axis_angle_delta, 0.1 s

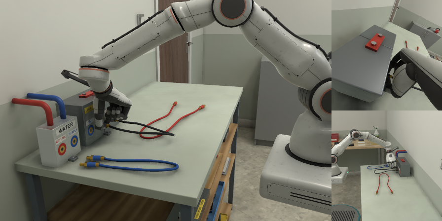R 753 117 42, 24 1 -97, 8 -100 1, 3, tips 18 49 154, 26 82 157, 9 64 89, -14 61 80, -31 59 72. Base. Camera 82 892 442, 45 -83 -32, -88 -47 -2

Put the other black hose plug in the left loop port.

position: -0.3 0.0 0.9; rotation: 0.17 0.94 0.28 0.1; gripper: 1.0; thumb: 0.3 -0.6 0.0; index: -0.1 0.6 0.0; middle: 0.0 -0.1 0.5; ring: 0.0 -0.1 0.4; little: 0.0 -0.1 0.2
base: 0.0 0.0 0.0
